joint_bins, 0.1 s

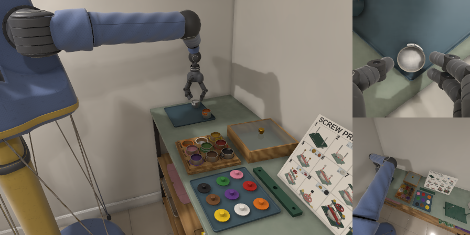R joints 87 12 -111 63 -69 7 33, 924 -43 77, 0 0 -100, -35 94 0, 57, tips 0 -41 177, 15 39 178, -15 39 178. Torso joints 874. Camera -100 -1162 749, 53 70 -47, 77 -63 -6

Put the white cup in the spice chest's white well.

127 128 128 127 129 127 128 96 128 128 128 128 128 128 128 128 128 128
